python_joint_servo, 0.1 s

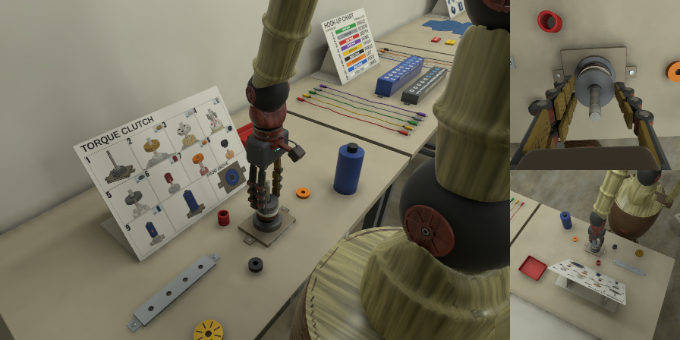R joints 19 4 41 112 -1 23 -18, 415 -135 99, 0 -1 -100, -1 -100 1, 54. Torso joints 257. Base. Camera 31 339 638, 53 -60 -60, -76 -65 -2
arm.servo_j([0.338, 0.062, 0.720, 1.952, -0.009, 0.400, -0.323])
arm.gripper.move(0.054)
torso.move(0.257)
base.move(0.000, 0.000, 0.000)

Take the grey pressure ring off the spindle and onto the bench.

arm.servo_j([0.340, 0.051, 0.712, 1.957, -0.009, 0.414, -0.324])
arm.gripper.move(0.044)
